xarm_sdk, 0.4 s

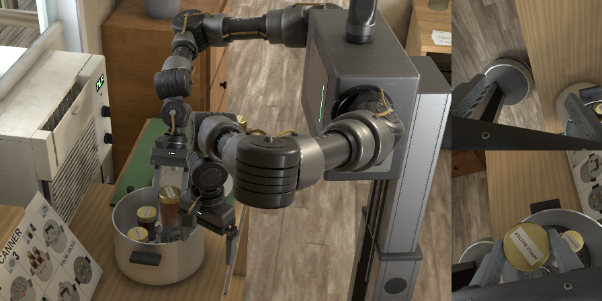R 485 -5 259, 11 55 -83, 98 -18 0, 57. L 400 315 369, 0 0 -100, 77 -64 0, 110. Base. Camera 441 1367 1334, -6 -82 -56, -100 6 2
right.set_servo_cartesian([484.6, -5.1, 258.7, 179.7, -34.3, 79.7])
right.set_gripper_position(440)
left.set_servo_cartesian([400.3, 315.0, 369.5, -179.8, 0.2, 50.2])
left.set_gripper_position(850)
base.move(0.0, 0.0, 0.0)

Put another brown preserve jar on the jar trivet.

right.set_servo_cartesian([485.1, -3.9, 236.4, 179.7, -34.3, 79.6])
right.set_gripper_position(364)
left.set_servo_cartesian([400.0, 315.8, 369.4, -179.9, 0.2, 50.2])
